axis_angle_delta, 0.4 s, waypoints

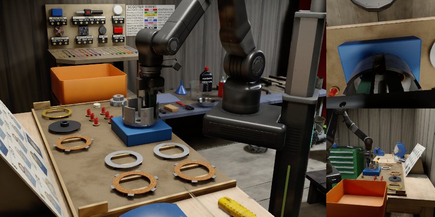R 265 365 969, 0 0 -100, -77 63 0, 19. Base. Camera -251 1359 1357, 41 -86 -32, -90 -43 2

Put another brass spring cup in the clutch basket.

position: 0.1 0.0 0.0; rotation: 0.16 -0.98 0.06 0.1; gripper: 3.4
base: 0.0 0.0 0.0
